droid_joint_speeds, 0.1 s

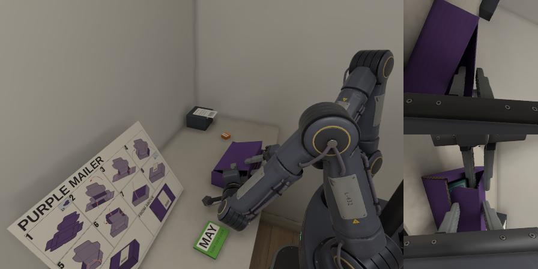R joints -56 24 4 128 -92 55 33, 396 22 98, 84 2 -54, 54 2 84, 39. L joints -32 35 -50 122 96 83 -41, 446 55 90, 34 -92 -17, 36 -4 93, 17. Torso joints 352. Base. Camera 261 641 628, 40 -74 -54, -88 -48 0

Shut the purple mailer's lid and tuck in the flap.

[0.00, 0.00, 0.00, 0.00, 0.00, 0.00, 0.00, 0.66, 0.14, -0.16, -0.13, -0.05, -0.28, 0.11, 0.09, 0.85, 0.000, 0.000, 0.000, 0.00]
